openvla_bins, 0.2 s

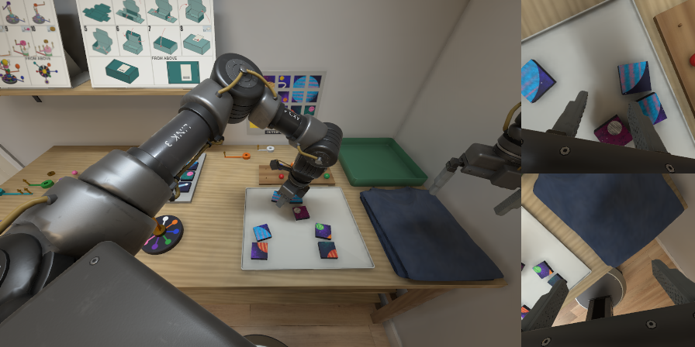R 462 56 434, 0 73 68, 88 33 -35, 110. L 84 88 685, -24 57 78, 61 -54 58, 53. Base. Head 29 43. Camera 608, 0 -73 -68

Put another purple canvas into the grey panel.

128 128 128 128 128 128 255 160 145 117 127 112 110 123 128 128 128 128 128
